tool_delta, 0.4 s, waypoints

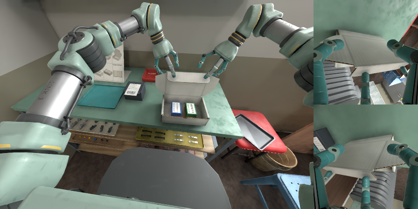R 256 275 490, -43 90 2, 54 27 -80, 90, tips 0 -53 147, 46 26 146, -46 27 146. L 72 275 507, 42 91 -6, 68 -27 68, 91, tips 0 53 147, 46 -26 147, -46 -28 147. Base. Head 7 46. Camera 490, 0 72 69, 100 0 0

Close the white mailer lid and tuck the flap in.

R503522511504497552499i500500501m501500500 L503479511495497448498t500501500i500500500m502502500 B500500500
